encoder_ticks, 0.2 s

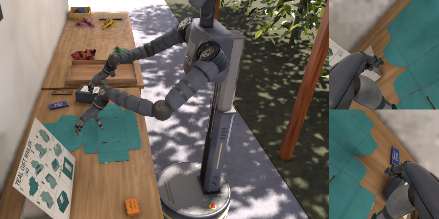R joints 44 35 -54 94 27 -78 44, 593 -209 141, -8 -14 -99, 100 -1 -8, 96, tips 15 -12 123, 21 106 124, 4 106 125, -13 107 122, -28 104 102. L joints 51 22 -60 74 24 -73 44, 651 152 116, -8 15 -99, -100 -2 7, 96, tips 15 12 123, 21 -106 124, 4 -106 125, -13 -107 122, -28 -104 102. Torso joints 809. Base. Camera 565 1479 1062, -18 -83 -53, -98 19 5
2554,2450,1429,3113,2353,1161,2543,96,15,-12,123,21,106,124,4,106,125,-13,107,122,-28,104,102,2632,2294,1365,2887,2316,1217,2553,96,15,12,123,21,-106,124,4,-106,125,-13,-107,122,-28,-104,102,809,0,0,2048

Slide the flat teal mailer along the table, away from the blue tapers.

2585,2332,1398,2918,2305,1240,2515,96,15,-12,123,21,106,124,4,106,125,-13,107,122,-28,104,102,2608,2285,1358,2807,2299,1291,2535,96,15,12,123,21,-106,124,4,-106,125,-13,-107,122,-28,-104,102,809,0,0,2048
